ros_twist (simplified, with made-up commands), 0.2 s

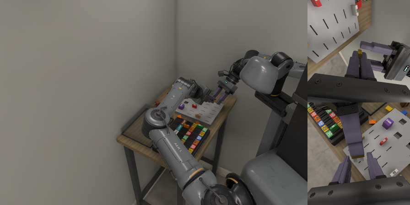R 589 -174 121, 2 64 -77, 100 -1 2, 39. L 590 -146 132, -1 -76 -65, 2 -65 76, 8. Base. Camera -190 503 948, 72 -28 -64, -42 -91 -7

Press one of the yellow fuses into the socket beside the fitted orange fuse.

right_twist: {linear: {x: 0.001, y: -0.031, z: 0.038}, angular: {x: 0.00, y: 0.00, z: 0.00}}
right_gripper: {position: 0.039}
left_twist: {linear: {x: -0.002, y: 0.043, z: 0.028}, angular: {x: 0.05, y: 0.02, z: 0.02}}
left_gripper: {position: 0.000}
cmd_vel: {linear: {x: 0.000, y: 0.000}, angular: {z: 0.00}}
